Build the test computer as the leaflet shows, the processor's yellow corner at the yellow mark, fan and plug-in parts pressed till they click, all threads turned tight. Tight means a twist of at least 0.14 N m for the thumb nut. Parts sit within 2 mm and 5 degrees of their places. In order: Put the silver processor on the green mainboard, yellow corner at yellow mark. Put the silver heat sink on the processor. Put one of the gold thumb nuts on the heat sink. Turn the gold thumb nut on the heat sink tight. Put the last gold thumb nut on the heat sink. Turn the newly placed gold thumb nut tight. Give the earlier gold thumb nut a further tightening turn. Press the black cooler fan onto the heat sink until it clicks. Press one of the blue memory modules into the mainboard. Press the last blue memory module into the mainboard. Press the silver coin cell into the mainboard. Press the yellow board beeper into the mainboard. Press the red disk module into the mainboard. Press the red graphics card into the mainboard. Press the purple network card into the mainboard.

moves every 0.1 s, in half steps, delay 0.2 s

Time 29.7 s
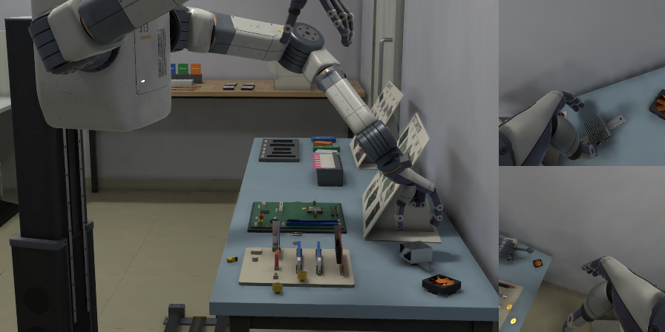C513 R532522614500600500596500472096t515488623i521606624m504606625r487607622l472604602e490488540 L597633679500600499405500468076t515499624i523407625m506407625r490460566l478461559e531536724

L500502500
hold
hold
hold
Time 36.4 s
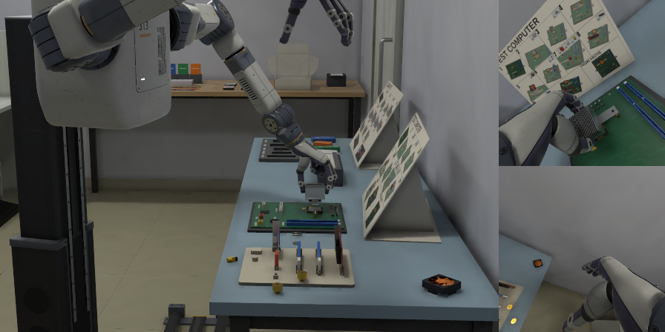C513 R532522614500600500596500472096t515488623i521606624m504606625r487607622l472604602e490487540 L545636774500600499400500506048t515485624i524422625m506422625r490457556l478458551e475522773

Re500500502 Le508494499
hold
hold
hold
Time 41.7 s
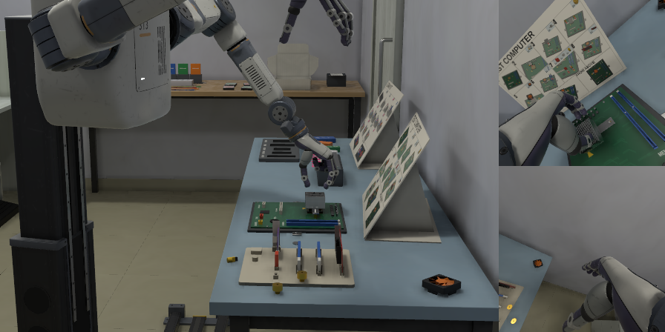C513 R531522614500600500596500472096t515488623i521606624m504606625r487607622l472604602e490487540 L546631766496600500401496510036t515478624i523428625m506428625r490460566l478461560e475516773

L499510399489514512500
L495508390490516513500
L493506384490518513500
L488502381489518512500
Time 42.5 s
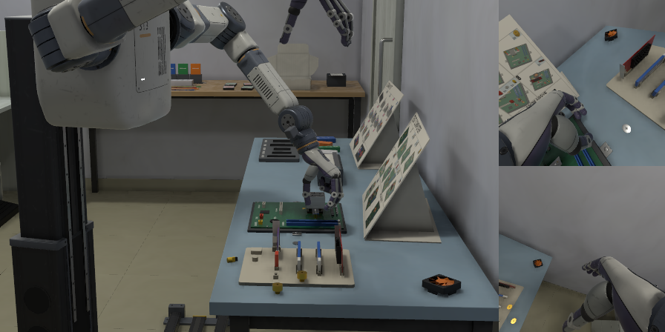C513 R532522614500600500596500472096t515488623i521606624m504606625r487607622l472604602e490487540 L543634725480597489407484532036t515478624i523428625m506428625r490460566l478461560e482524771

L475478406495510505500e496536497
L477474418496508503500e474552501
L480468428e470552502
L484460442500500498500e464550503
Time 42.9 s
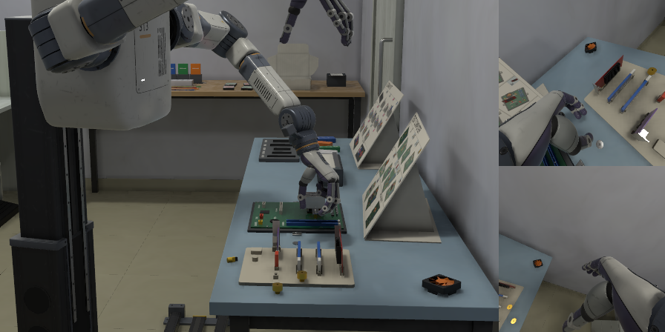C513 R532522614500600500596500472096t515488623i521606624m504606625r487607622l472604602e490487540 L538630706474596487410481540036t515478624i523428625m506428625r490460566l478461560e483530770

L488456457503496496500e468538502
L494456473505494493500e468532502
L498456484505490491500e466526503
L500456498507486489500e460524503
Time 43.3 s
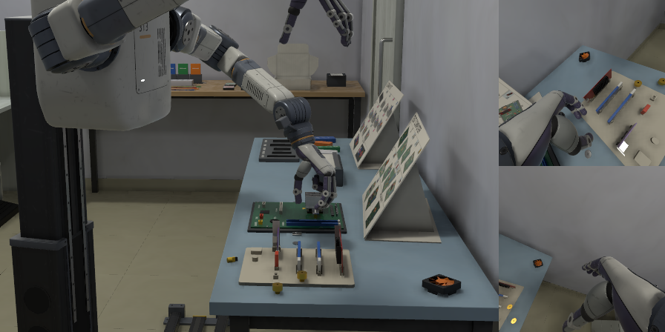C513 R531522614500600500596500472096t515488623i521606624m504606625r487607622l472604602e490488540 L535623696475596488410482540036t515478624i523428625m506428625r490460566l478461560e477539770

L501456510509484489500e462518503
L502454518509484489500e460516503
L503456524511482488500
L502458530511482488500
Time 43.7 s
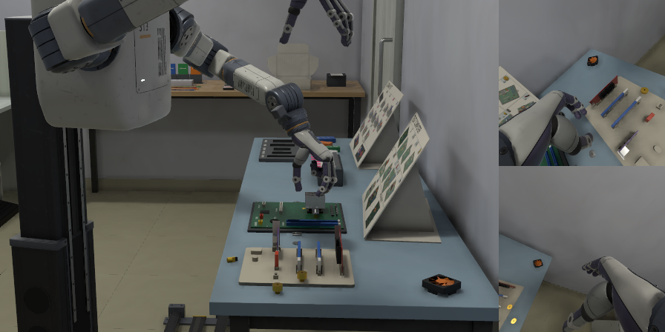C513 R531522614500600500596500472096t515488623i521606624m504606625r487607622l472604602e490488540 L536615696483598490406487530036t515478624i523428625m506428625r490460566l478461560e470543771

L502460532511482488500e466504503
L501462534509482489500e468498502
L500466532509482489500e472498502
L500470528509486491500e476498503
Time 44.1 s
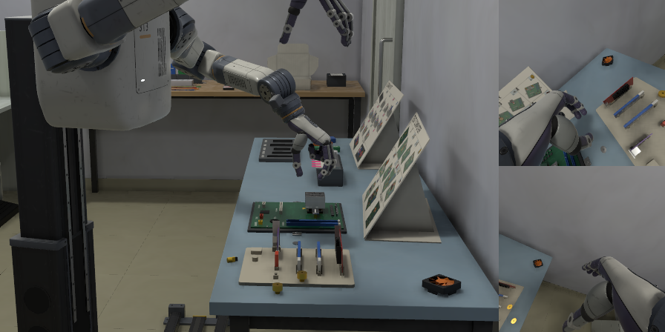C513 R531522614500600500596500472096t515488623i521606624m504606625r487607622l472604602e490488540 L537606702492600495402493518036t515478624i523428625m506428625r490460566l478461560e463545771

L501476524507488493500e482498502
L501480520505490495500e488496502
L500486514505494495500
L499492508504496497500
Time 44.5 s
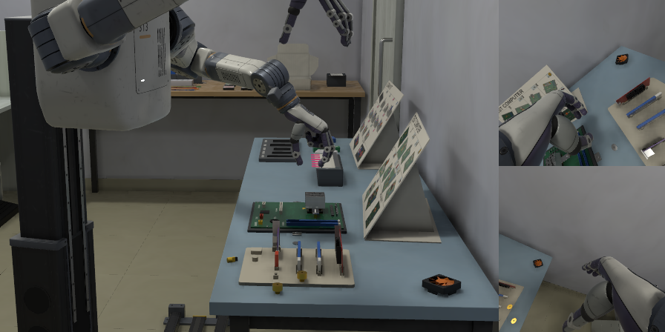C513 R531522614500600500596500472096t515488623i521606624m504606625r487607622l472604602e490488540 L537601707498600500400498508036t515478624i523428625m506428625r490460566l478461560e458545772

hold
hold
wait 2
L500504502
L497512504502496500500e491516495
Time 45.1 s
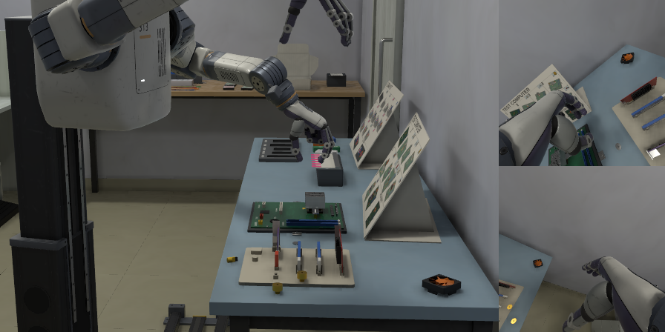C513 R531522614500600500596500472096t515488623i521606624m504606625r487607622l472604602e490488540 L537599709500600502400499505036t515478624i523428625m506428625r490460566l478461560e456545772

L491526509502492502500e482534488
L487538508503488504500e475554481
L482550502503486506500e472570471
L480558489503486506500e474588459
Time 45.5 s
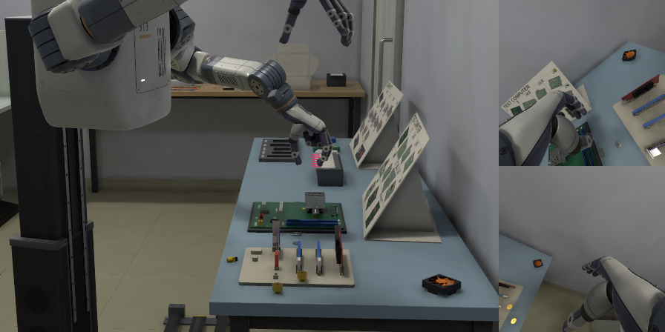C513 R531522614500600500596500472096t515488623i521606624m504606625r487607622l472604602e490488540 L536603710499600503400499502036t515478624i523428625m506428625r490460566l478461560e455548771

L478566469503488506500e478602444
L478568444501490506500e486612429
L483562416501494506500e498614413
L487550389499498504500e511614400
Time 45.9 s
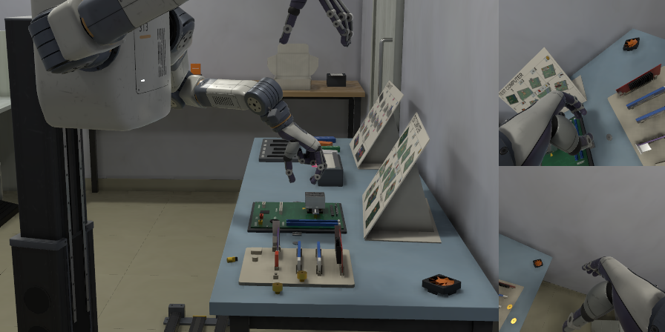C513 R531522614500600500596500472096t515488623i521606624m504606625r487607622l472604602e490488540 L532614707495600504400495493036t515478624i523428625m506428625r490460566l478461560e450563763

L490536366496502503500e524606390
L494518351496506501500e535596384
L498498347496510499500e543580381
L498480349497512494500
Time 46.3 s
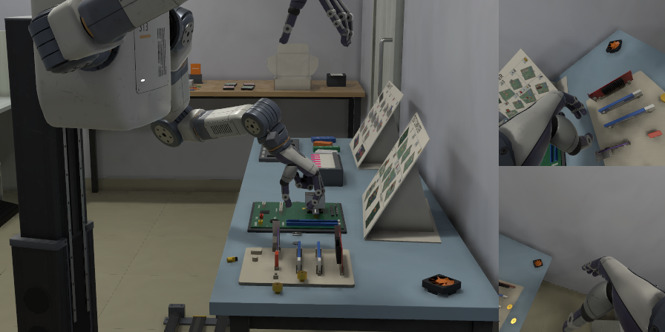C513 R531522614500600500596500472096t515488623i521606624m504606625r487607622l472604602e490488540 L529623685492600503401492492036t515478624i523428625m506428625r490460566l478461560e451585745

L497470359497514492500
L496464379497512490500
L495464404497510492500
L495470432497508494500
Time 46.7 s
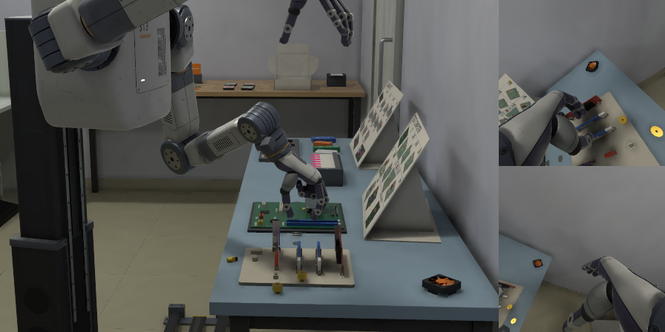C513 R531522614500600500596500472096t515488623i521606624m504606625r487607622l472604602e490488540 L529619657496600501400496501036t515478624i523428625m506428625r490460566l478461560e460598723

L498480458497506496500
hold
hold
hold
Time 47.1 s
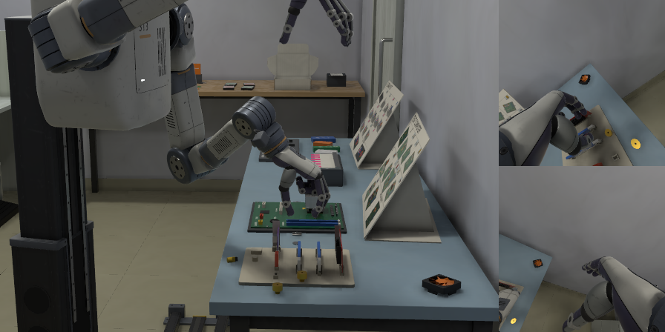C513 R531522614500600500596500472096t515488623i521606624m504606625r487607622l472604602e490488540 L529614644500600500400500505036t515478624i523428625m506428625r490460566l478461560e465602711

hold
hold
L500522500
L500546500e486498518
L498576500e477496525
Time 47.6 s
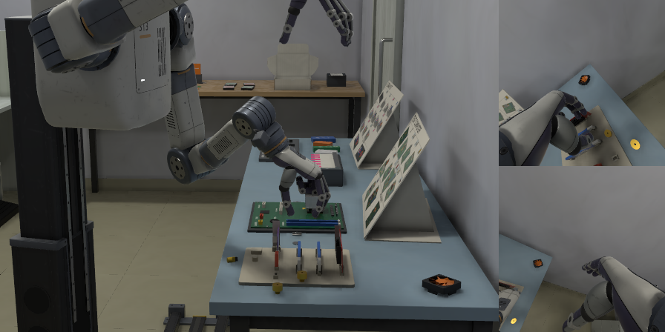C513 R531522614500600500596500472096t515488623i521606624m504606625r487607622l472604602e490488540 L529614644500600500400500505036t515478624i523428625m506428625r490460566l478461560e465602710

L500590500e475496524
L498590500
L500576500
L500554500
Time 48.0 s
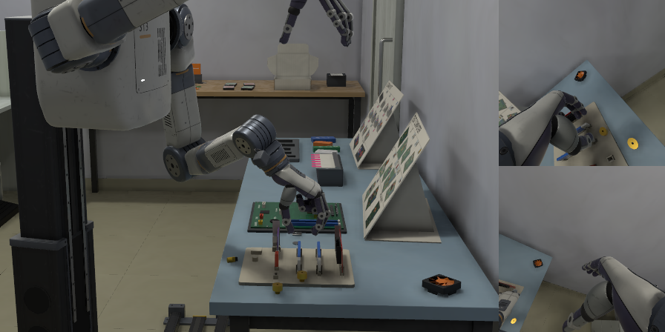C513 R531522614500600500596500472096t515488623i521606624m504606625r487607622l472604602e490488540 L529626644500600500400500505036t515478624i523428625m506428625r490460566l478461560e462601714

L500534500
hold
hold
L500500500
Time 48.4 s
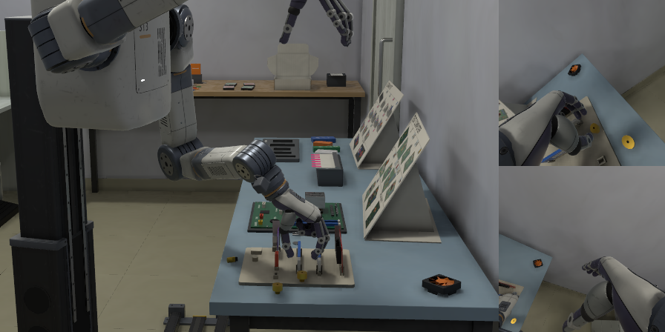C513 R531522614500600500596500472096t515488623i521606624m504606625r487607622l472604602e490488540 L529638644500600500400500505036t515478624i523428625m506428625r490460566l478461560e458601715

hold
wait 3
L500518500
L500534500
L500546500
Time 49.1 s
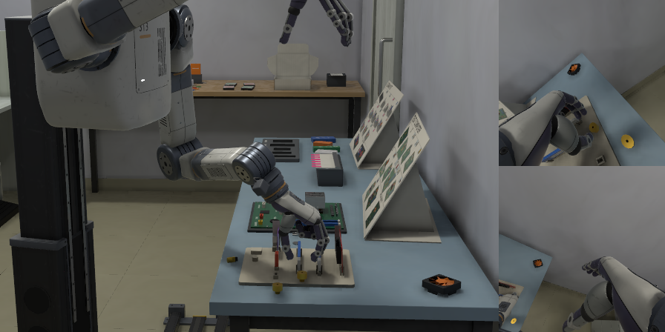C513 R531522614500600500596500472096t515488623i521606624m504606625r487607622l472604602e490488540 L529639644500600500400500505036t515478624i523428625m506428625r490460566l478461560e458601715

L502542498t500497500i500504500m500505500
L500536500
L500526500t500497500i500504500
L500514500t499497500i500504500m500505500
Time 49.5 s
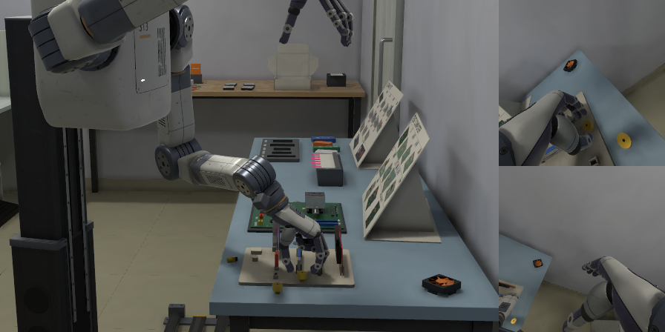C513 R531522614500600500596500472096t515488623i521606624m504606625r487607622l472604602e490488540 L529647644500600500400500505033t516477624i523429625m506430625r490460566l478461560e457601715

L500506500i500504500
Lt500497500i500504500m500505500
Li500504500m500505500
Lt500497500i500504500m500505500
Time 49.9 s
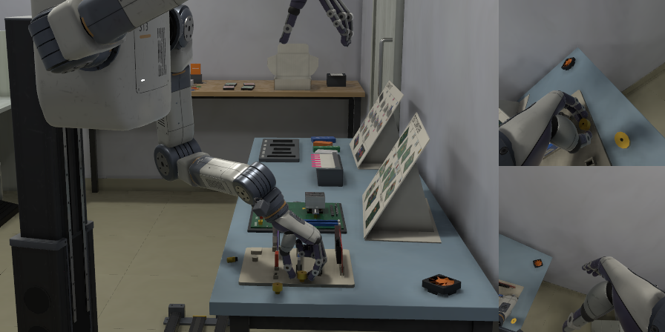C513 R531522614500600500596500472096t515488623i521606624m504606625r487607622l472604602e490488540 L529649644500600500400500505024t515474624i523434625m506436625r490460566l478461560e456601715

Lt500497500i500504500m500505500
Li500504500m500505500
Lt500501500i500504500m500500499
Lt500497500i500501500m500501499
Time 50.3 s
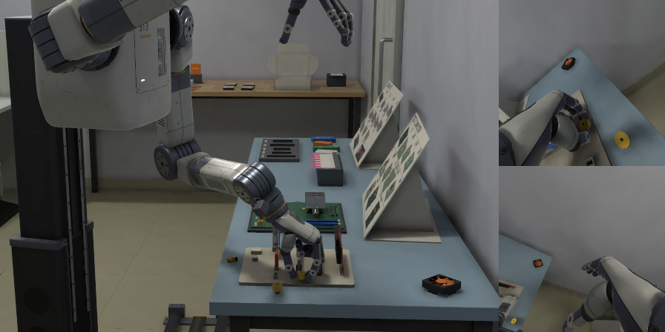C513 R531522614500600500596500472096t515488623i521606624m504606625r487607622l472604602e490488540 L529649644500600500400500505017t515472624i523439625m506441626r490460566l478461560e456601715

Lt501491498i499502499m500503498r500499498l501499498
Lt501489497m500504498r500500497
Li499503498m500504498l501499497
Lt500491498i500506498m499506498r500500497
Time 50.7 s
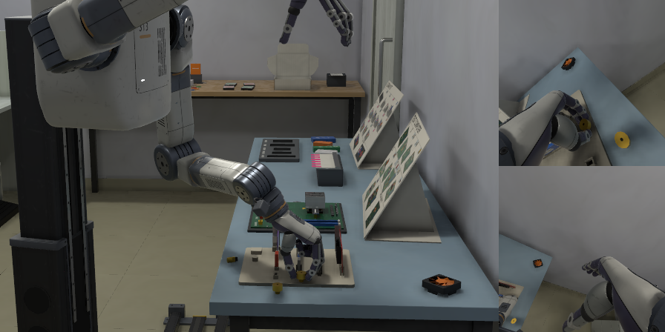C513 R531522614500600500596500472096t515488623i521606624m504606625r487607622l472604602e490488540 L529649644500600500400500505015t515470624i523439625m506441625r490460565l479461559e456601715

L500486500r500500497l500500498e506498503
L500464500r500500497l500500498e511498505
L502442512i499505499r500500497l500500498
L505430534500498500500
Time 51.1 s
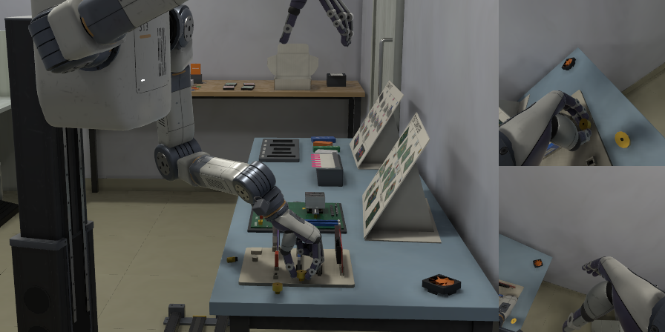C513 R531522614500600500596500472096t515488623i521606624m504606625r487607622l472604602e490488540 L529648644500600500400500505014t515470624i524440625m506443625r490460562l479460556e457601715

L509438563m500504499r500499497l500499498
L512460591500496500500
L513486609t501489497m500505498r500499498l500499498
L513496615500496500500t501491497m500504498r500499498l500499498e488450594
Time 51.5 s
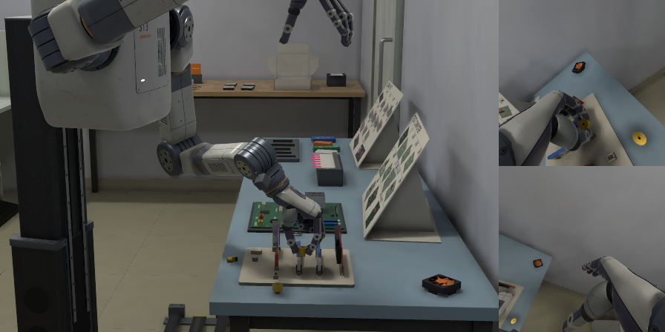C513 R531522614500600500596500472096t515488623i521606624m504606625r487607622l472604602e490488540 L530636652500600500400500504014t515470624i524440625m506443625r490459559l478459553e458599720

L513498613500496500500t501491498e488444592
L515496611502494500500r500499499e487440586
L515496611500494500500r499499499e485434583
L513498611500494500500e486430579
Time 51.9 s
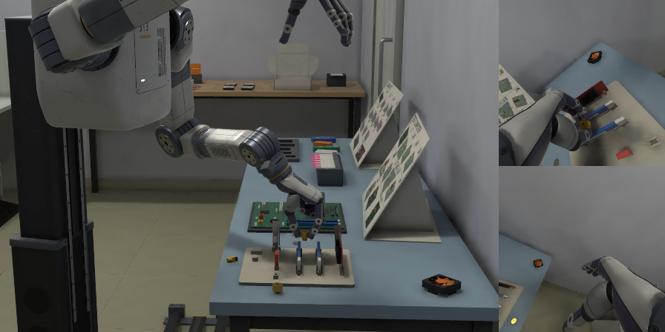C513 R531522614500600500596500472096t515488623i521606624m504606625r487607622l472604602e490488540 L532635674500600500400500502013t515470624i524440625m506443625r490458556l478458551e455591738

L513500613
L513498613502496500500
L515496613502496500500r500499500
L513496613500494500500
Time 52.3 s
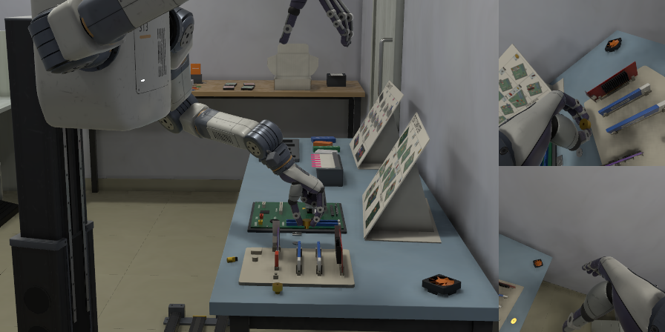C513 R531522614500600500596500472096t515488623i521606624m504606625r487607622l472604602e490488540 L535635695500600500400500498013t515470624i524440625m506443625r489458556l478458551e452577753

L513498611500494500500t501490497
L513498613500494500500
L515498611t501489497i498506498m500505498e495430535
L515498615502496500500t500491498e498432531
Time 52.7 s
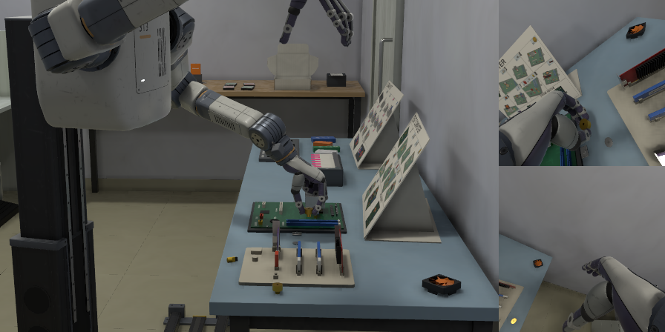C513 R531522614500600500596500472096t515488623i521606624m504606625r487607622l472604602e490488540 L537634717500600500400500495013t515470624i524440625m506443625r490457556l478458551e449563764

L515498613502496500500t501489497e501436526
L513498613500494500500t501488496i499507497m500506497e501446520
L513496611500494500500t501486496e493466511
L513498611500494500500e486486504
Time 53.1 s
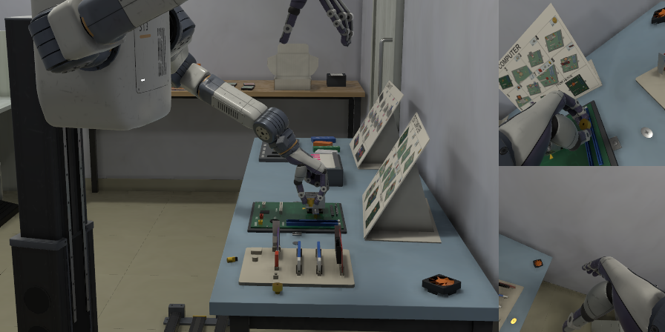C513 R532522614500600500596500472096t515488623i521606624m504606625r487607622l472604602e490488540 L540634739500600500400500492013t515470624i523440625m506443625r490457556l478458551e449550770

L513496613e484502498
L513498613502496500500e492502499
L513498613502494500500e500506498
L513498615502494500500e503514496
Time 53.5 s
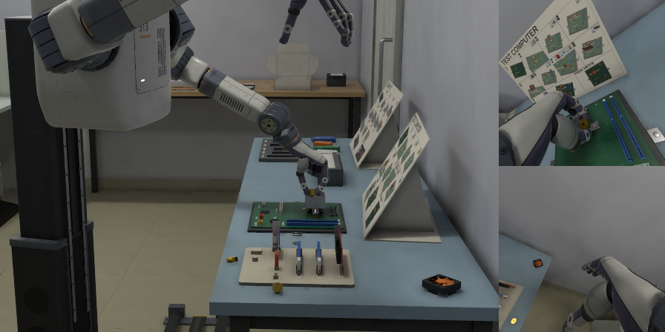C513 R531522614500600500596500472096t515488623i521606624m504606625r487607622l472604602e490488540 L543633761500600500401500489013t515469624i524440625m506443625r490457556l478458551e447545771

L514504607500496500500e511526492
L512514601500496500500e521524493
L508524578
L506534548
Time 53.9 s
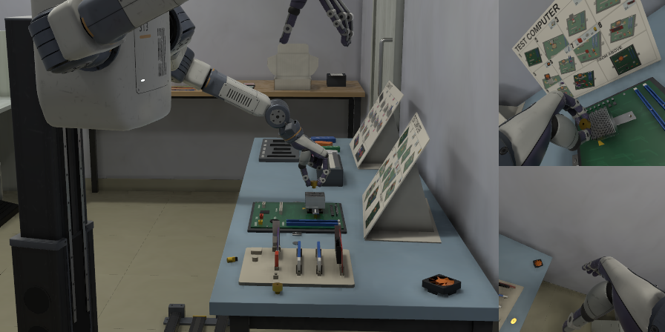C513 R531522614500600500596500472096t515488623i521606624m504606625r487607622l472604602e490488540 L545633782500600500401500486013t515469624i524440625m506443625r490457556l478458551e448547771

L503532520
L501520506
Lt500491498i499505499m500504499
hold
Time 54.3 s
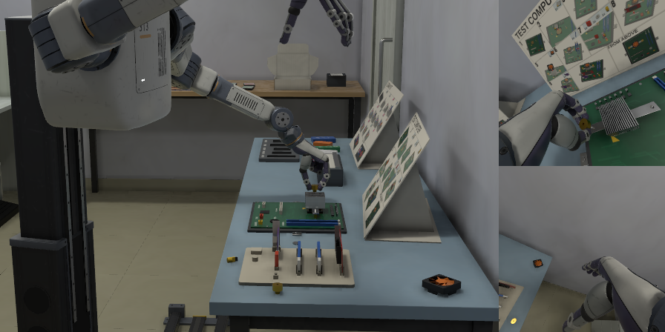C513 R532522614500600500596500472096t515488623i521606624m504606625r487607622l472604602e490488540 L546639791500600500401500485013t515469624i524440625m506443625r490457556l478458551e453551769

hold
hold
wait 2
L500510498
L500518498
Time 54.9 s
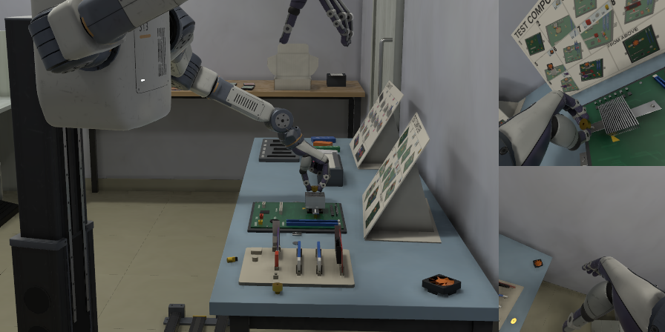C513 R531522614500600500596500472096t515488623i521606624m504606625r487607622l472604602e490488540 L546639791500600500401500485013t515470624i524440625m506443626r490457556l478458551e453552769

L500522498500498500500
L500516500
L500512500
L500510500
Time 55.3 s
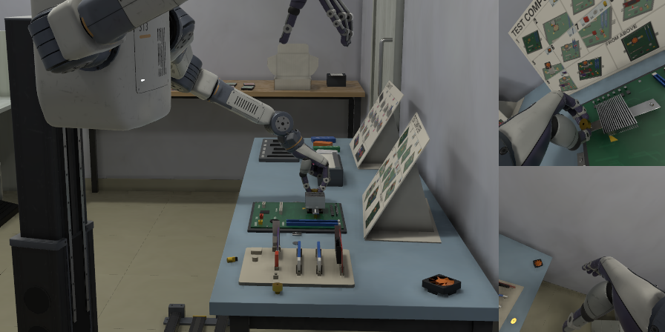C513 R531522614500600500596500472096t515488623i521606624m504606625r487607622l472604602e490488540 L546642790500600500401500485013t515470624i524440625m506443626r490457556l478458551e454554768

hold
hold
Lt500489497i499506498m500505498
hold
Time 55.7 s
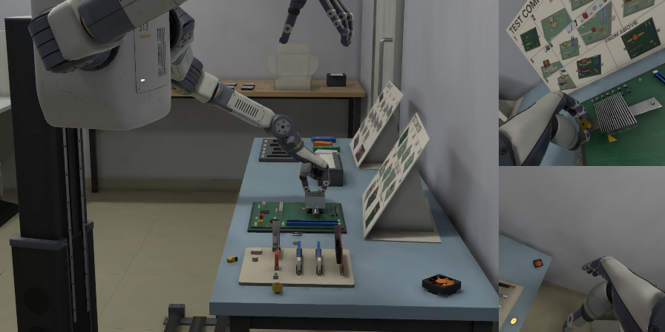C513 R531522614500600500596500472096t515488623i521606624m504606625r487607622l472604602e490488540 L546644790500600500401500484013t515470624i524440625m506443625r490457556l478458551e454555768

Lt500488496m500505497
Lt501486496i498507498m500506497
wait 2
Lt500493498i500504499m500503499
Lt500500499i501500500m499500500
Lt500502500i500498500m500498500
Lt500504500i500495500m500496500
Lm500496500
Lm500497500
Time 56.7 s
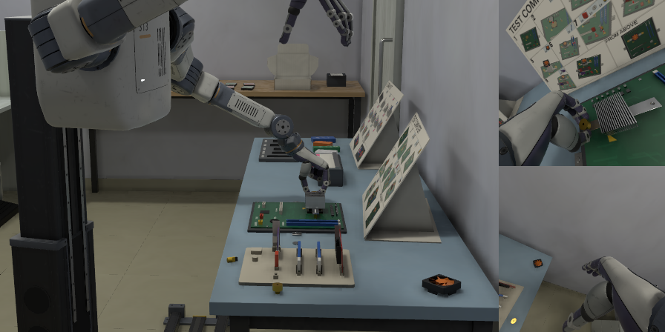C513 R531522614500600500596500472096t515488623i521606624m504606625r487607622l472604602e490488540 L546644790500600500401500484016t515472624i524439626m506442625r490457556l478458551e454555768

Lt500499500i500498500m500495500r500501502l500501501
Lr500503503l501502503
L501498492m500496500r500502506l501502506
L501496478i500499500r500500505l500500504
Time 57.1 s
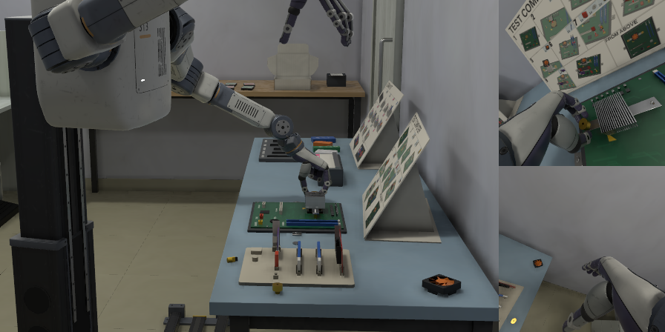C513 R531522614500600500596500472096t515488623i521606624m504606625r487607622l472604602e490488540 L546644790500600500401500484023t515474624i524435626m506436625r490458557l478459552e454555768

L509496475r500500503l500501503
L522496485r500500502l500500502
L526498511r500500502
L512500545r500500502l501500502
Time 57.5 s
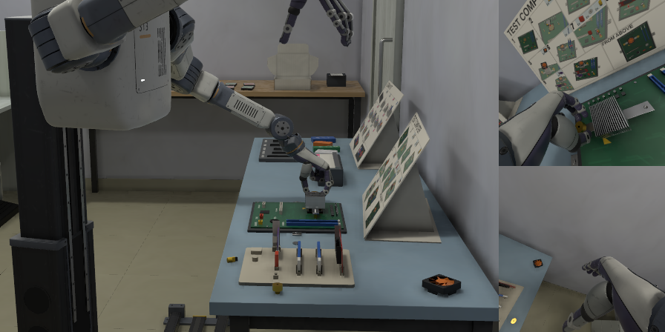C513 R531522614500600500596500472096t515488623i521606624m504606625r487607622l472604602e490488540 L547644787500600500401500484024t515473624i524434626m506434625r490459562l478460557e454554768

L489502556r500500502
R500500502 L472502544t493496500
L466500521t491491499
L462502499t497496499r500501501l500500501
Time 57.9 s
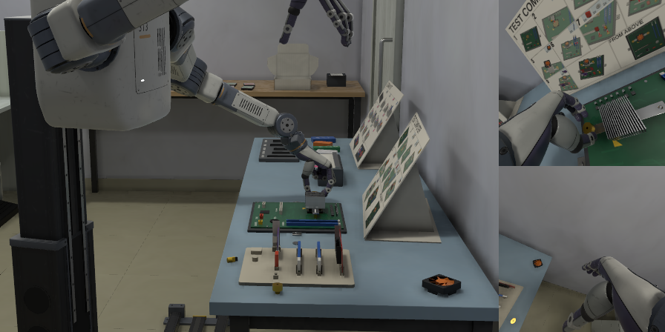C513 R531522613500600500596500472096t515488623i521606624m504606625r487607622l472604602e490488540 L548643793500600500401500484030t519479625i524434626m506434625r490459565l479461559e457556767

L471500476t500499500e473480510
L491500445t501501500
L509500434i500504499
L522502453i500509498
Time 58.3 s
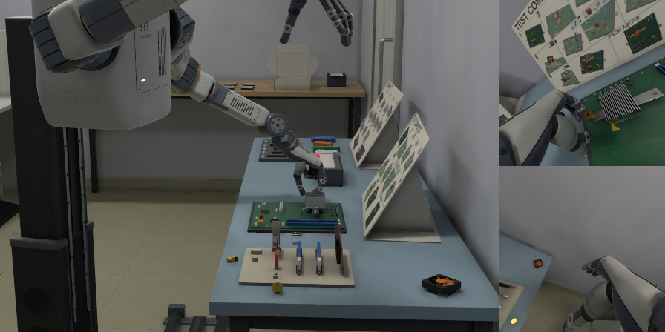C513 R532522614500600500596500473096t515488623i521606624m504606625r487607622l472604602e490488540 L542643793500600501401501484027t514472624i524427627m506434625r490460566l479461560e451554768

L530502480m501506499
L537500505i500501500m501506499
L528500529i500499501m501502500
L511502553
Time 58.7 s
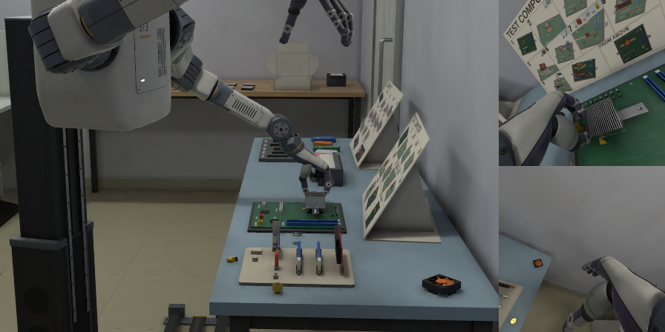C513 R531522614500600500596500472096t515488623i521606624m504606625r487607622l472604602e490488540 L547643785500600501401500484024t515473624i524435625m506433625r490460566l479461560e453553769

L490502558m500499500
L474500544t493496500
L466500521t491491499
L462502499t497496499
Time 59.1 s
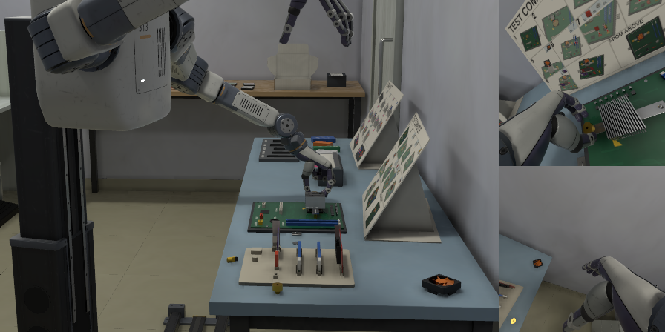C513 R531522613500600500596500472096t515488623i521606624m504606625r487607622l472604602e490488540 L548643793500600500401500484030t519479625i524433626m507434625r490460566l479461560e458555768

L472500475t500499500
L490498443t501501500e487470512
L509500434i500504499e505474509
L524502452i500509498
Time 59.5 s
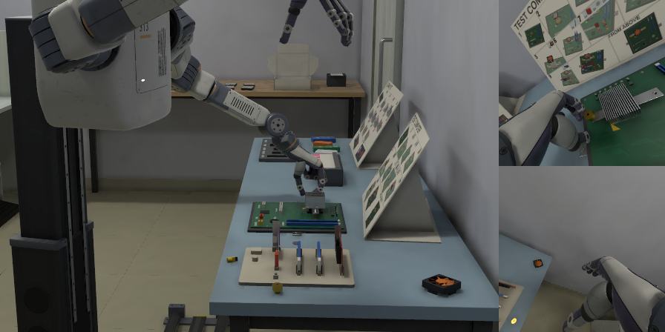C513 R532522614500600500596500473096t515488623i521606624m504606625r487607622l472604602e490488540 L543643793500600501401501484026t514472624i524428627m506434625r490460566l479461560e452553769

L530502480m501507499
L537500505m500506499
L528500529i500499500m500502500
L511502553m500499500
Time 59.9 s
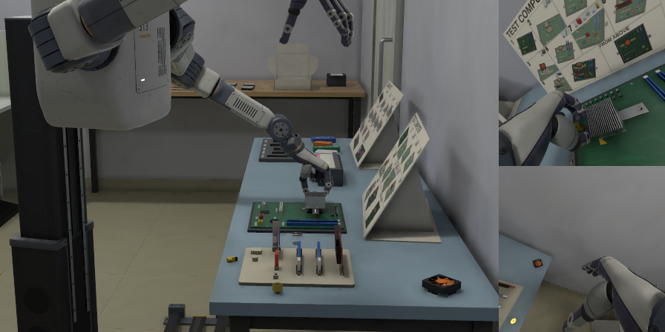C513 R531522613500600500596500472096t515488623i521606624m504606625r487607622l472604602e490488540 L547643785500600500401500484024t515473624i524435625m507434625r490460566l479461560e455551769

L489500556m500499500
L471500542t492496499
L466500521t490491498
L462502499t497495499
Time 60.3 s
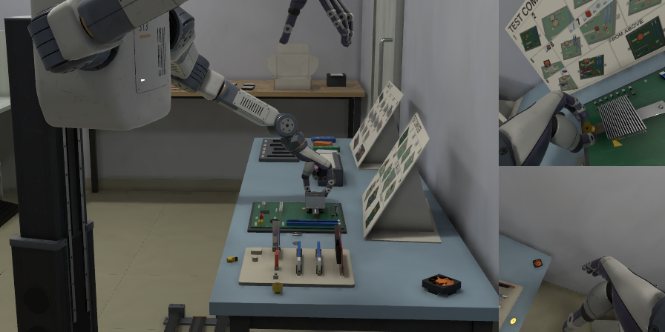C513 R531522613500600500596500472096t515488623i521606624m504606625r487607622l472604602e490488540 L548643793500600500401500484030t519479625i524434625m506434625r490460566l479461560e458553768

L472500475t500499500
L491500445
L509500434i500504500e510472511
L524502452t501501500i500509499e523488505
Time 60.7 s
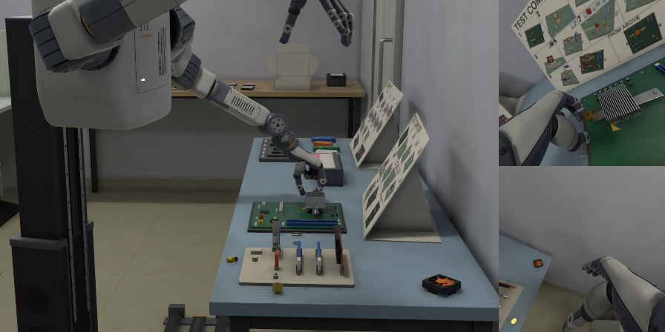C513 R532522614500600500596500473096t515488623i521606624m504606625r487607622l472604602e490488540 L542643793500600501401501484026t514472624i523428626m506434625r490460566l479461560e453552769

L530502480e530502500
L537500505i500501500m500506498
L528500527m500502499
L511502553i500499500m500501500
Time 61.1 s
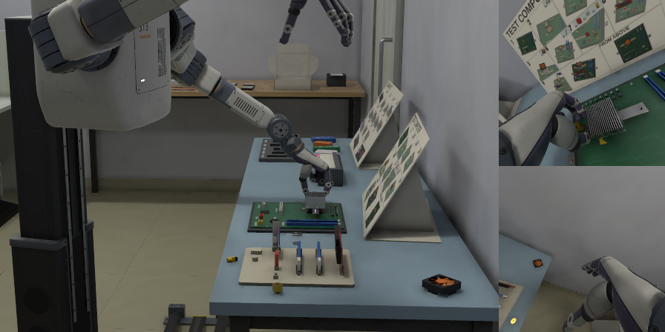C513 R531522613500600500596500472096t515488623i521606624m504606625r487607622l472604602e490488540 L547644785500600500401500484024t515473624i524435625m506433626r490460566l479461560e456549770

L490500558m500499500
L472500544t493496500
L466500521t491491499m500499500
L462504499
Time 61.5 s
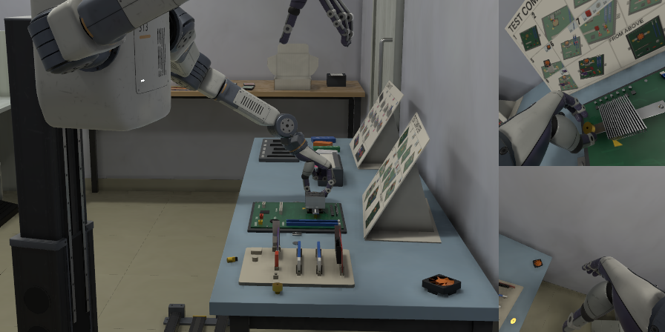C513 R531522613500600500596500472096t515488623i521606624m504606625r487607622l472604602e490488540 L548644793500600500401500484030t519479625i524434625m506434625r490460566l479461560e459552769

L472500475t500499500
L490498443
L511498432e503482506
L524502450i500509498e510508497
